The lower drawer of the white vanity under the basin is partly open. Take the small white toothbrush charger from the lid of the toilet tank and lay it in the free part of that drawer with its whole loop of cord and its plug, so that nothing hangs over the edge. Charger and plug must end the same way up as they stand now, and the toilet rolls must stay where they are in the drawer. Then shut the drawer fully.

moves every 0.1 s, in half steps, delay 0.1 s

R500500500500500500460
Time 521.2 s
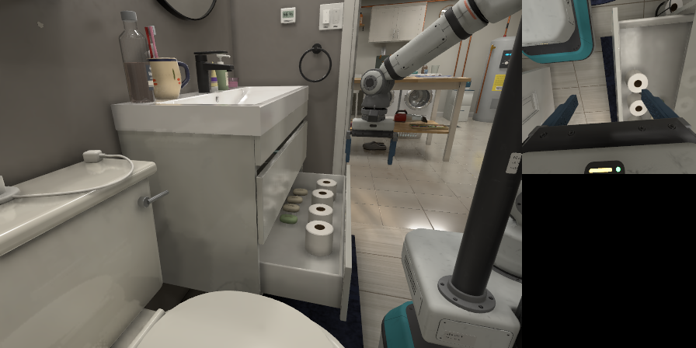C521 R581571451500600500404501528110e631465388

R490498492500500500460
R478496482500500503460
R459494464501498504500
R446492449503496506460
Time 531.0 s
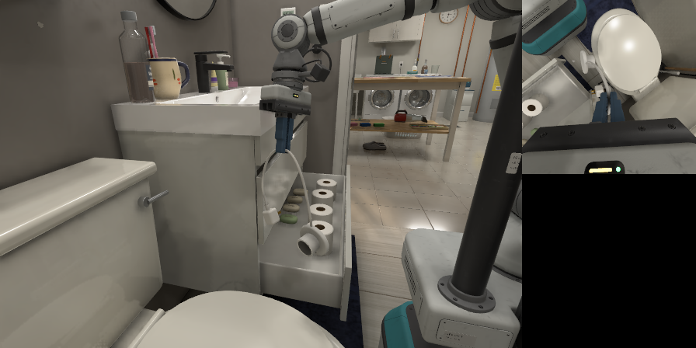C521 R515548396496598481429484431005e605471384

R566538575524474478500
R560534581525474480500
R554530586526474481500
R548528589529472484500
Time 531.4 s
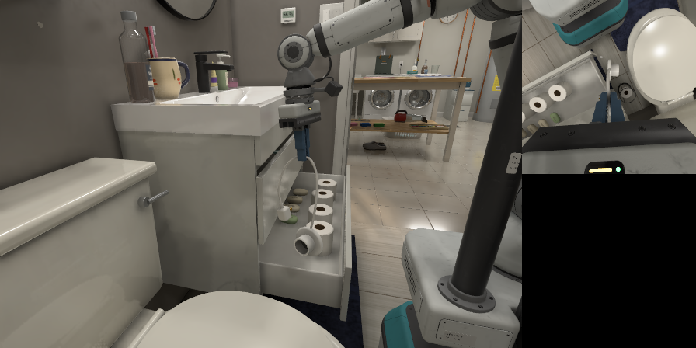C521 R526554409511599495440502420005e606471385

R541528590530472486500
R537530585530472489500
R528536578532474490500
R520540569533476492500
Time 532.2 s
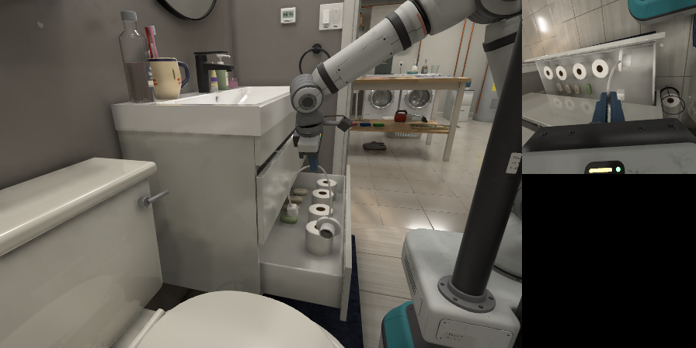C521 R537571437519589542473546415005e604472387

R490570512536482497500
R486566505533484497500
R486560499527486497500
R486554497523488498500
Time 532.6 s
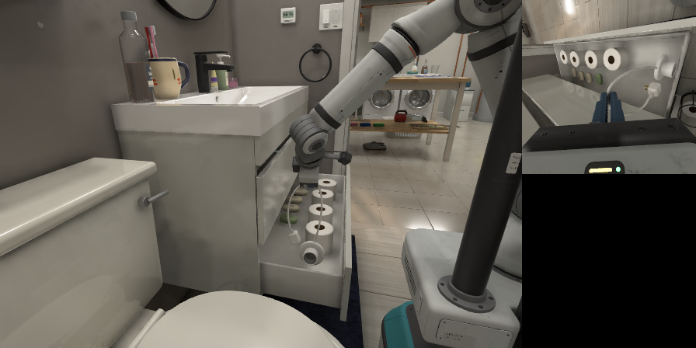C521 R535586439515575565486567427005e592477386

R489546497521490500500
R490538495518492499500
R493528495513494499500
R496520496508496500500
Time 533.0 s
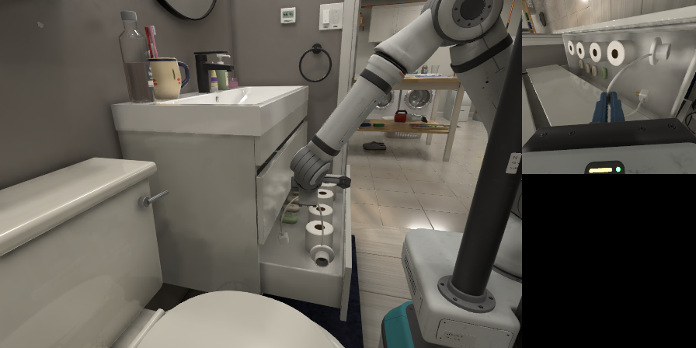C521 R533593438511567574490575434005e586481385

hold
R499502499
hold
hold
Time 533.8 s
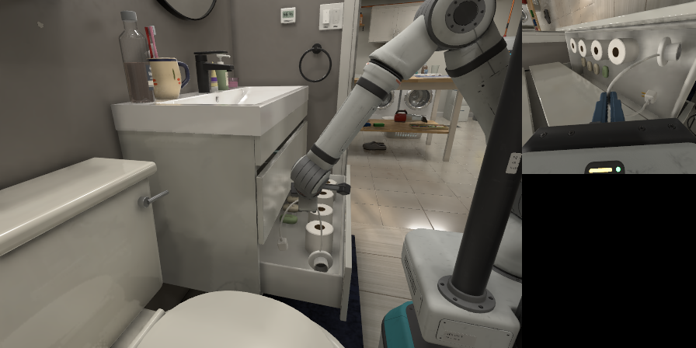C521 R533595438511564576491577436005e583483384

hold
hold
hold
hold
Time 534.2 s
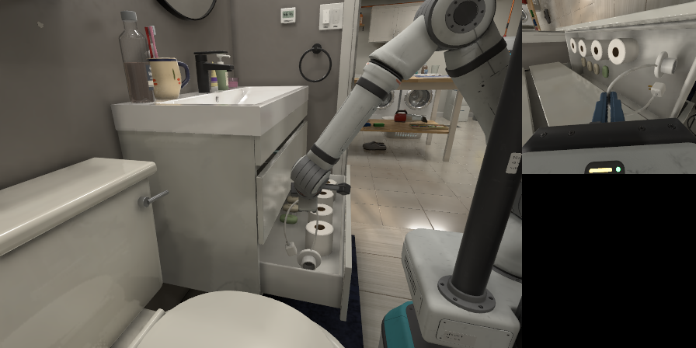C521 R533595438510564576491577436005e583483384

hold
hold
hold
hold
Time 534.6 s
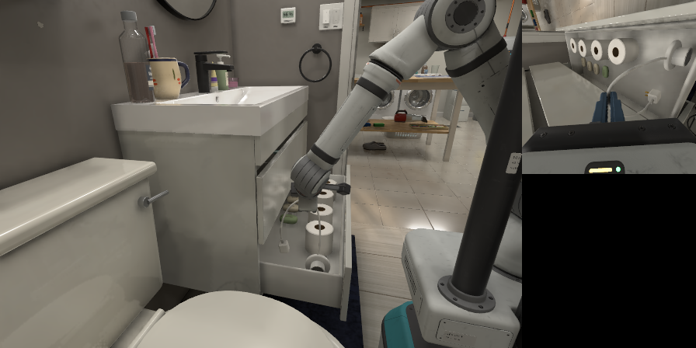C521 R533595438511564576491577436005e583483384

hold
hold
hold
hold
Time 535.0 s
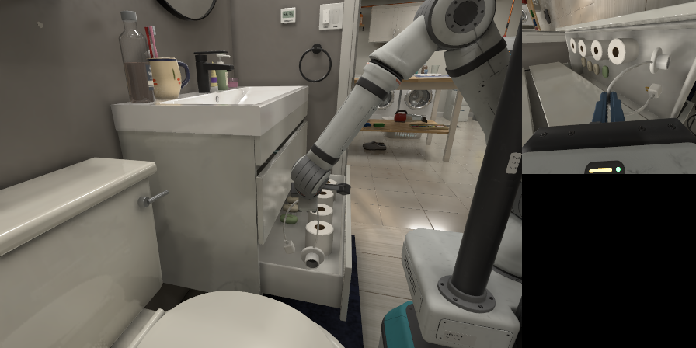C521 R533595438510564576491577436005e583483384

hold
hold
hold
hold
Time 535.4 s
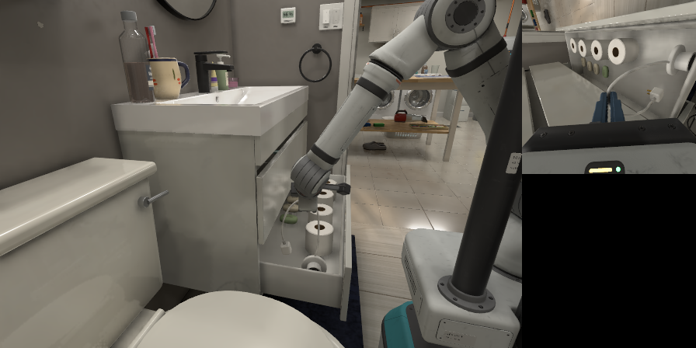C521 R533595438510564576491577436005e583483384

hold
hold
hold
hold
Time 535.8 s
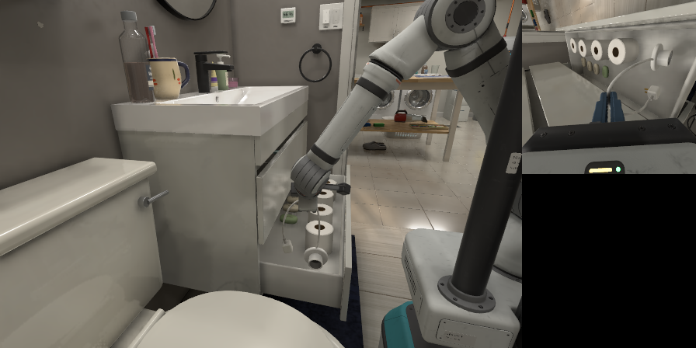C521 R533595438510564576491577436005e583483384

hold
hold
hold
hold
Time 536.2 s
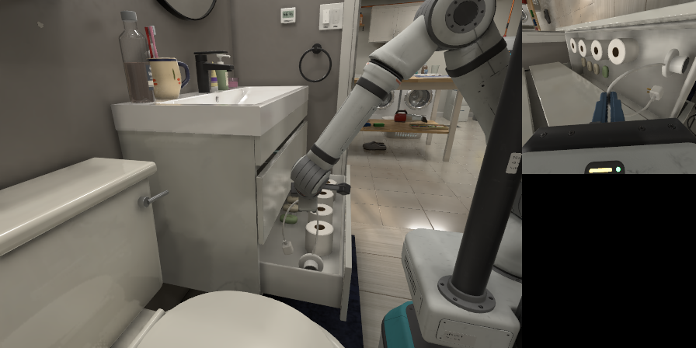C521 R533595438510564576491577436005e583483384

hold
hold
R500518500
R500538500
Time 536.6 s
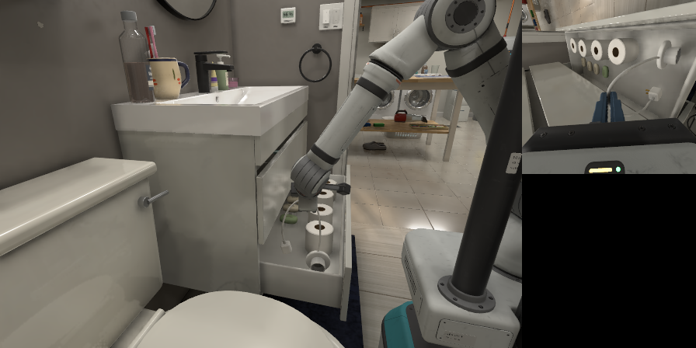C521 R533595438510564576491577436005e583483384

R501558499
R501564499
R500570497
R499572499
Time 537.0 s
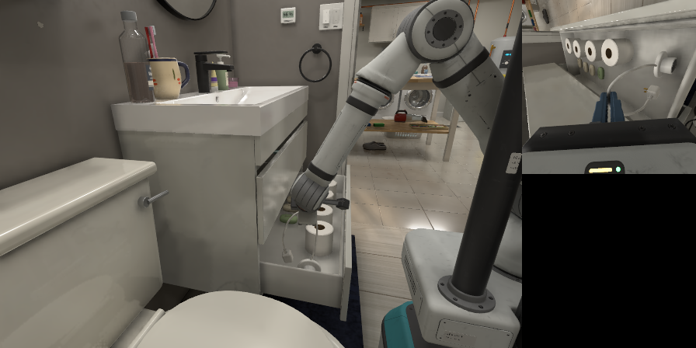C521 R533607438511564576491577437005e576488385

R499572499
R500574500
R500572503499500501500
R499568511494500503500
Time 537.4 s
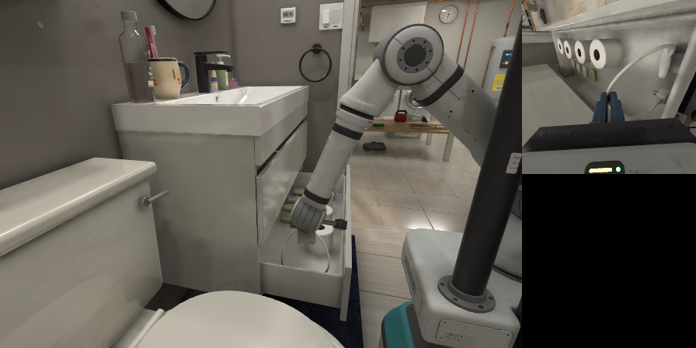C521 R533623438511564576491577436005e564500387

R499548531484498504500
R498528554477494505500
R498512566471494507500
R497510568471494507500
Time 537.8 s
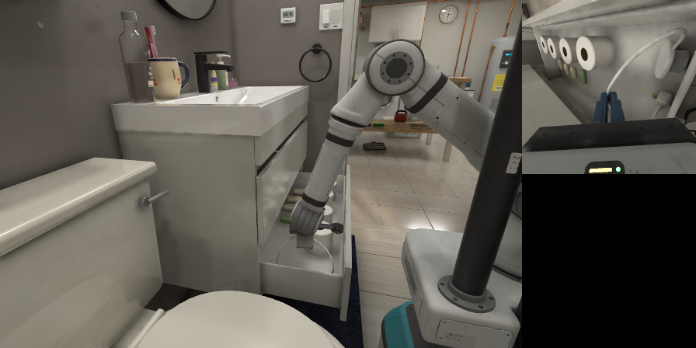C521 R532630445508572569491569428005e564503393

R496514566471494507500
R494520565471492507500
R497526562469492507500
R497532559469494507500
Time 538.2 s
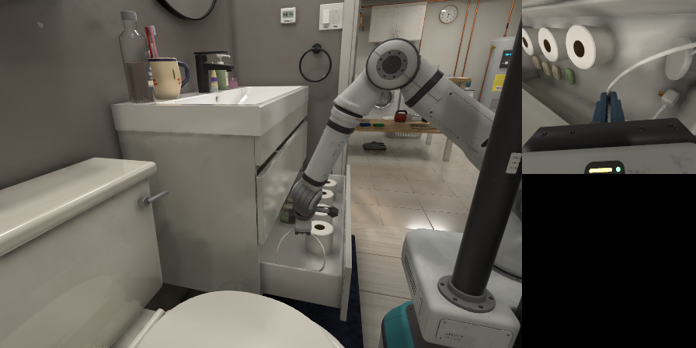C521 R532634458501585552492552415005e570501407

R497538557470494506500
R496540555470494506500
R496544552469494504500
R495548548469494507500
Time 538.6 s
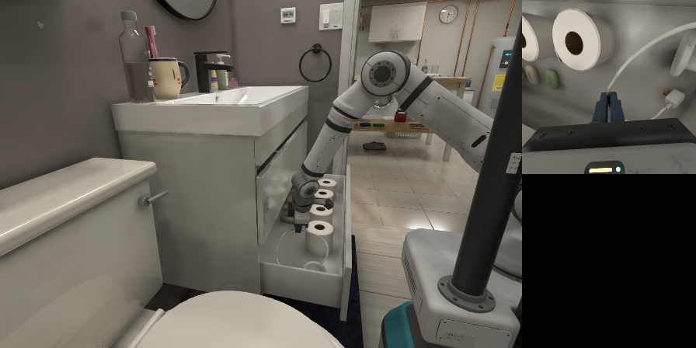C521 R531641470496594533493533406005e573505420

R494554538470494506500
R493556531473494506500
R494556517477496505500
R494554505483498505500
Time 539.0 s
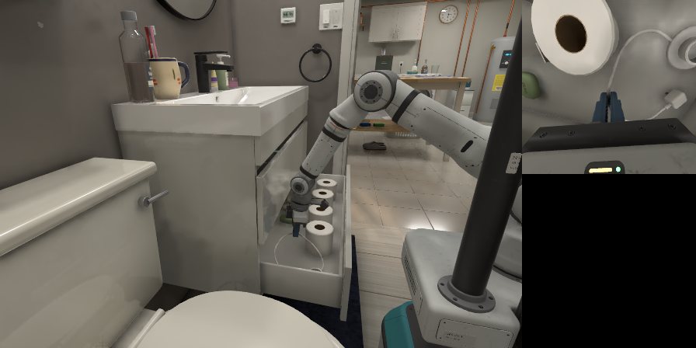C521 R530652477492599514496513401005e574516432

R493552495487500504500
R492552491490500501500
R492550488491500502500
R492550488491500502500
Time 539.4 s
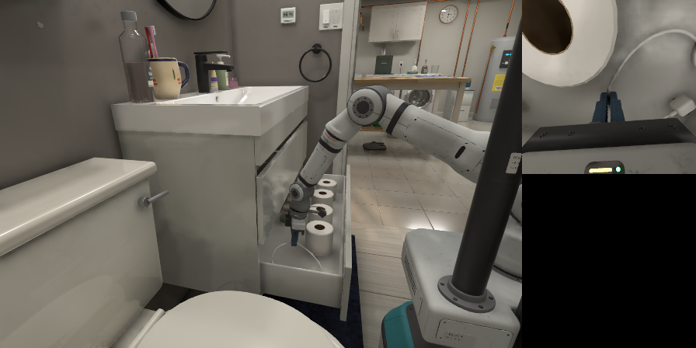C521 R529663477491599505496505400005e572526438

R493544490
R495536491496500501500
R497520494
hold
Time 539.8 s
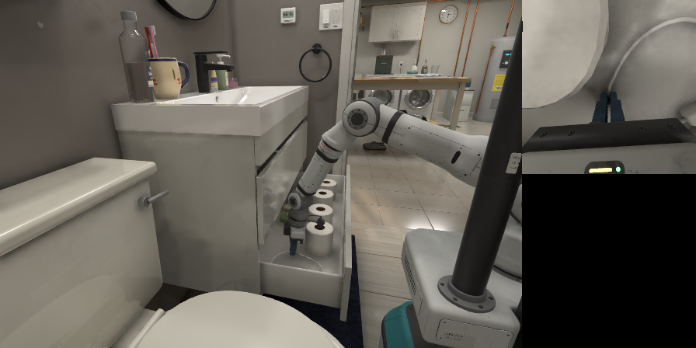C521 R527671474490599501496501400005e570533439

hold
hold
R500498500500500500536
hold
hold
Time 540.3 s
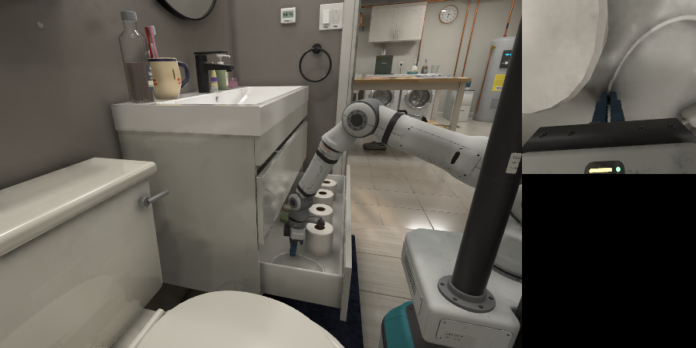C521 R527671475489599501496500400011e570534440

hold
hold
hold
R500498500
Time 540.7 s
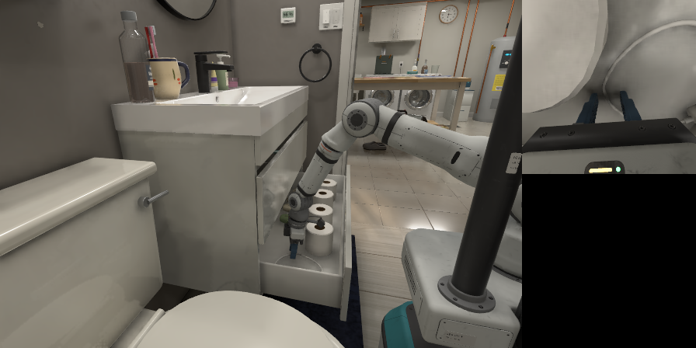C521 R527671474489599501496500400041e570534440

R501484499
R503466500
R504440502
R510424502499502499540
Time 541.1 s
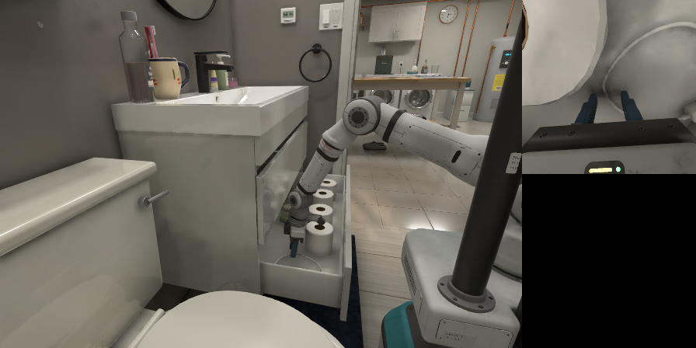C521 R528667474489599501496501400041e572529439

R518408499499508499540
R528404498497516497540
R540410496497526494540
R547422495497534494540
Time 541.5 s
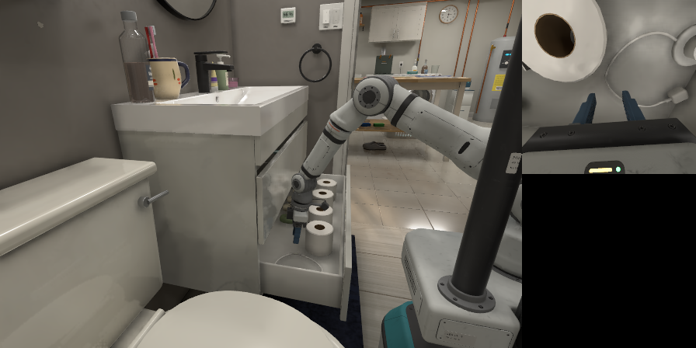C521 R531651474490599501491500400049e576517436

R550436492497538494540
R551442494496538493540
R551448494496538493534
R550448492498538491500
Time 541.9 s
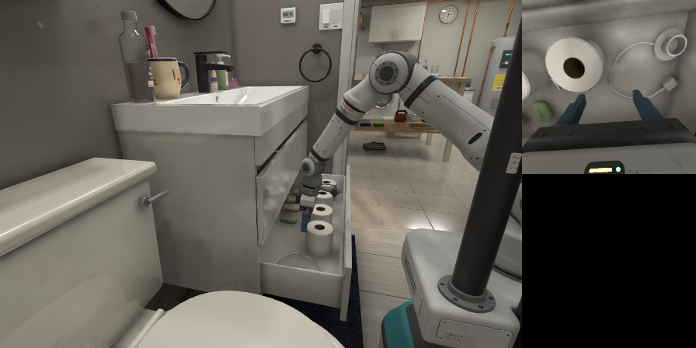C521 R540637473494600501466499406085e584504432

R549448491499536493500
R544452492497532494500
R530470497497522497500
hold
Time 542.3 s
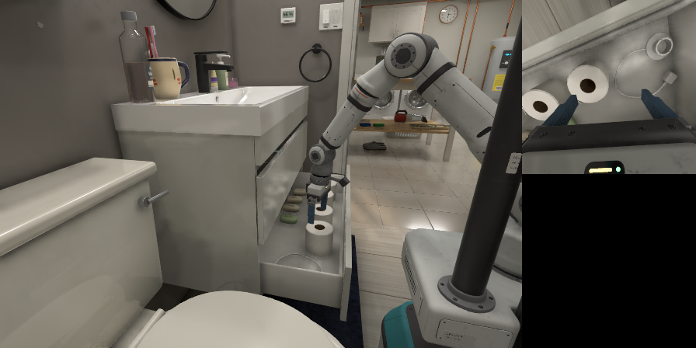C521 R550627472499600501444500417110e591495428

R501500499
hold
hold
R525500501500514497500
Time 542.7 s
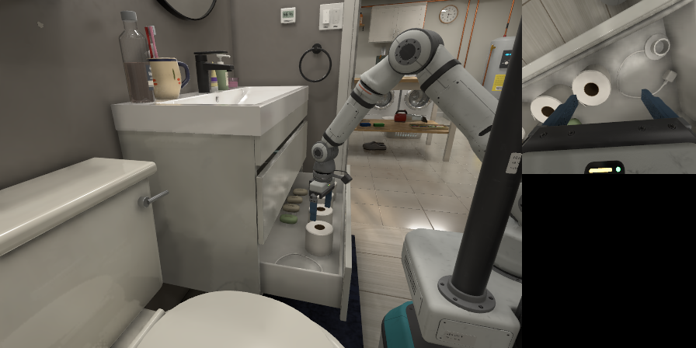C521 R552625472499600500441500420110e592494428

R550500501500530497500
R568500500501540499500
R568500500501542499500
R568500500500542497500
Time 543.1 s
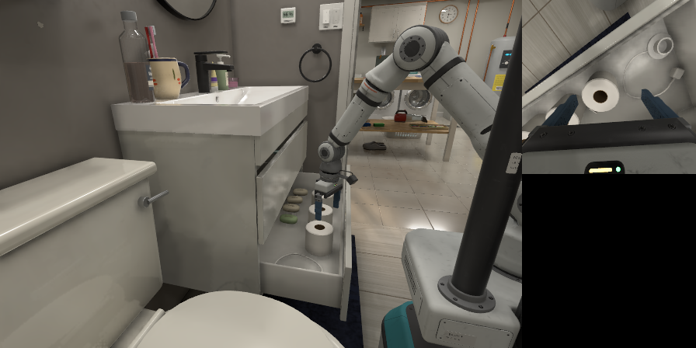C521 R560625472501600500428501430110e596492428

R566500502500542497500
R568500500500542497500
R568500500501540499500
R568500500501540499500
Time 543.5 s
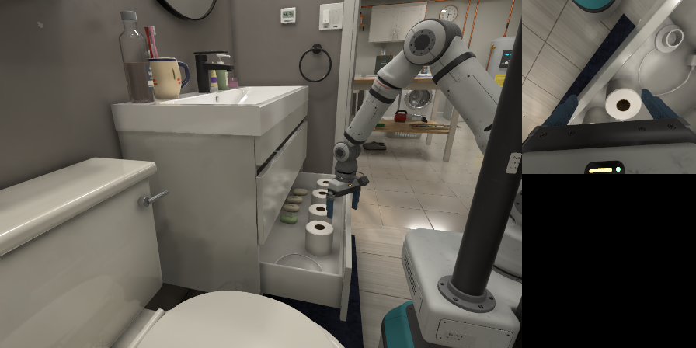C521 R573625472502600500411502454110e602489429

R568500500500540497500
R567500499500542497500
R567500499500542497500
R567502499500542497500
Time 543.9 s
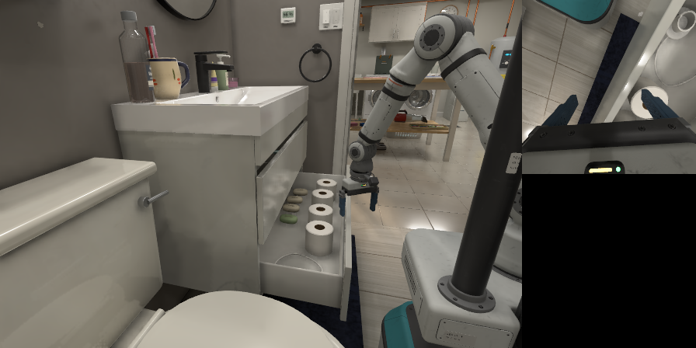C521 R587625472503600500402503481110e609487430

R565506500500540497500
R559520500500540497500
R548538502500538497500
R528560501500530497500
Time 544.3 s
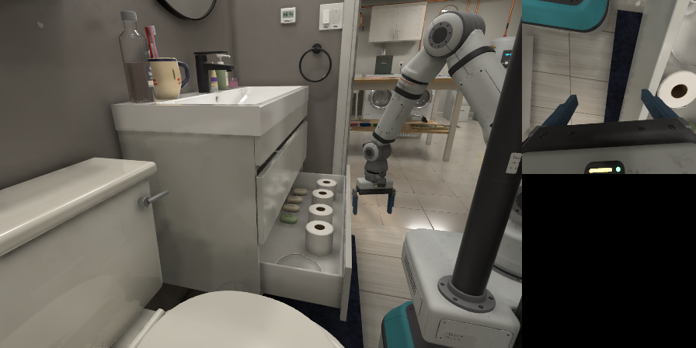C521 R600627472505600499401505510110e615486432

R507570502500522497500
R489560502500514497500
R478540506
R471518510501502501500
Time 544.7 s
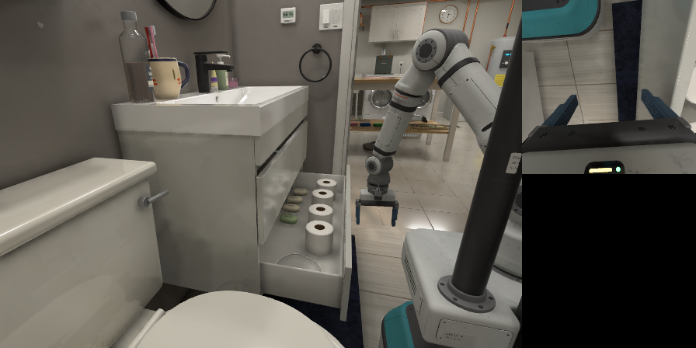C521 R602639472506600498404507527110e612494441

R468508510
R464502511501500504500
R456502514503500506500
R441504516502500509500
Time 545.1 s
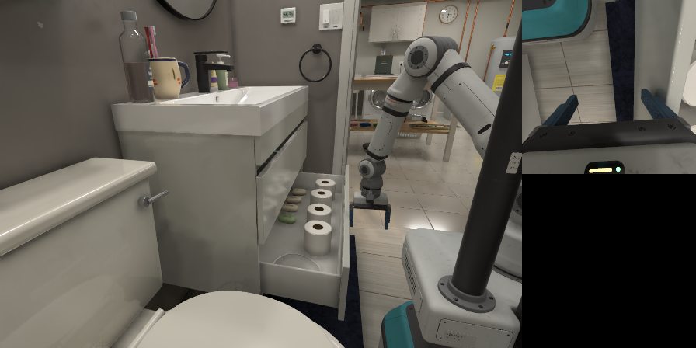C521 R597642474505600498404505528109e609497442

R425506522504500513500
R411508527505498514500
R405508527506498516500
R401508528505498517500
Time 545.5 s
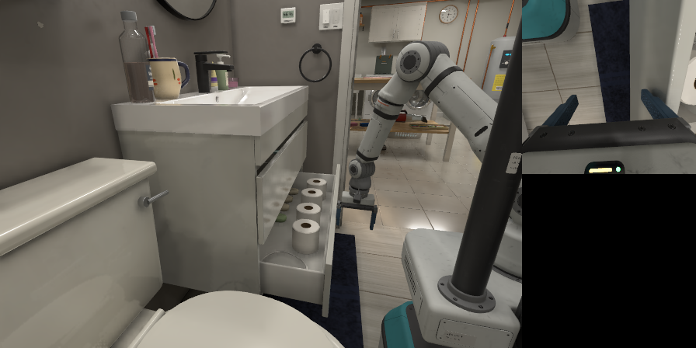C521 R583643478498600500404498528109e604500443

R403508527505500517500
R404508528505500517500
R404506528505500517500
R404506528505498517500
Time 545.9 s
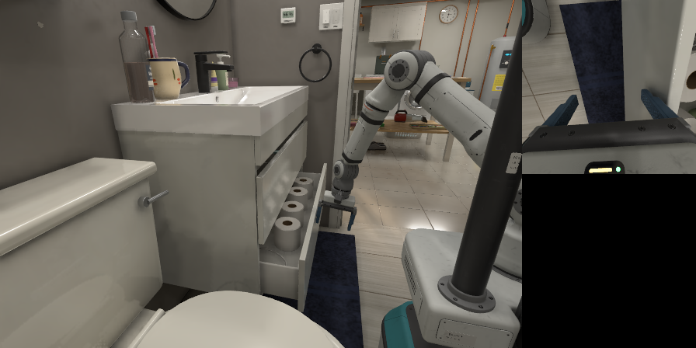C521 R565645483487599504405486528109e596505443

R404506528506498519500
R411506524506498516500
R423504522505500514500
R441502516502500511500
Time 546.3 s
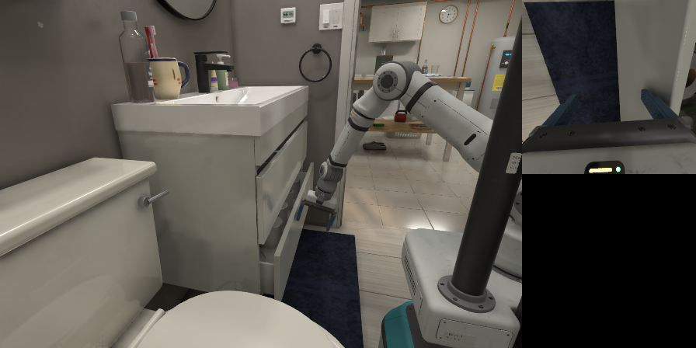C521 R546647489476597507407475527110e590511444

R461500511502498509500
R480500505
R494500503
hold
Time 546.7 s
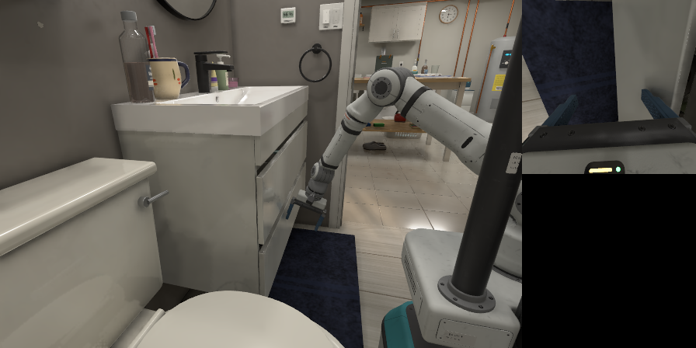C521 R537648491471595509408469526110e587515444

hold
hold
R530494491
R562484482
R585466477
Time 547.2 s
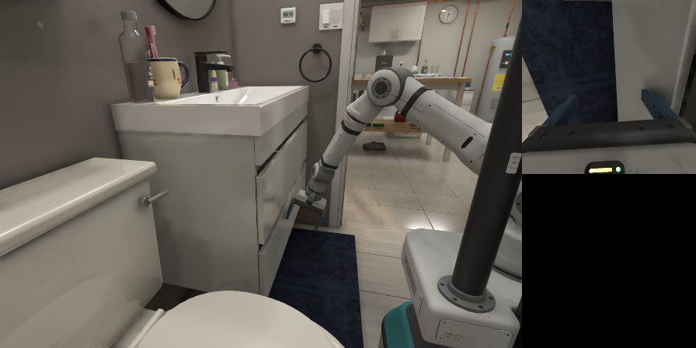C521 R541647490471595508408469526110e590511444

R586456476
R579454477
R563460480500500500500
R537476488
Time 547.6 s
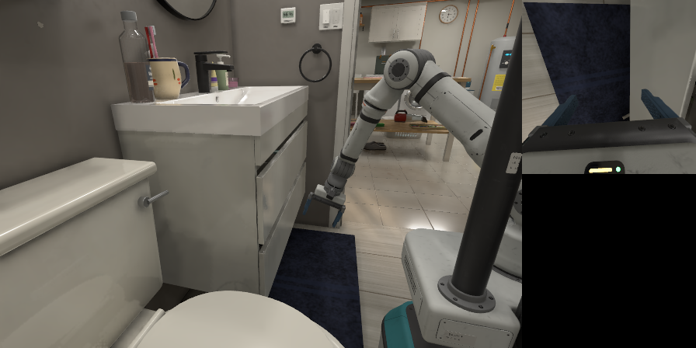C521 R556639486470595509409469526110e598502441

hold
hold
hold
hold
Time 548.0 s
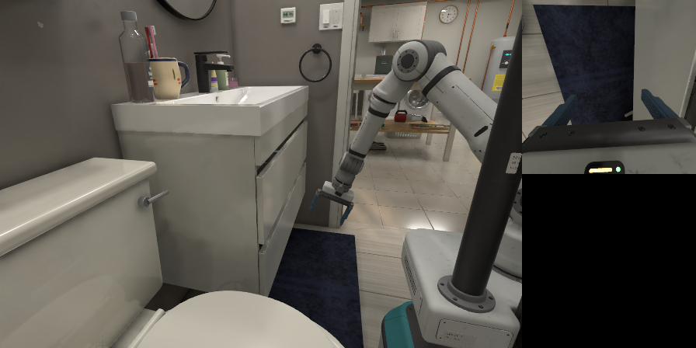C521 R560636484470595509409469526110e601499440

hold
hold
hold
hold
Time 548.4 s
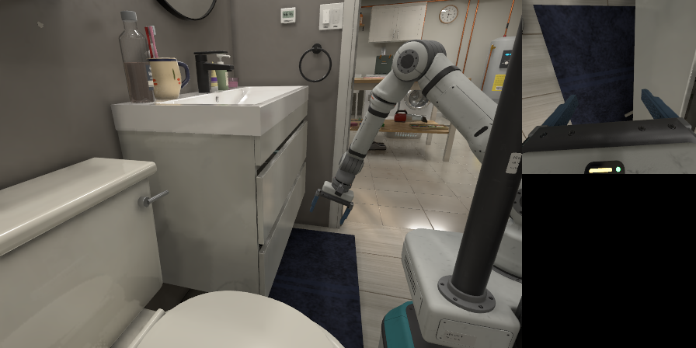C521 R560636484470595509409469526110e601499440

hold
hold
hold
hold
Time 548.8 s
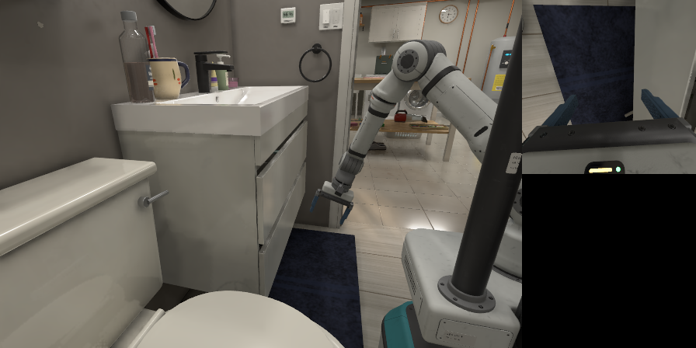C521 R560636484470595509409469526110e601499440

done
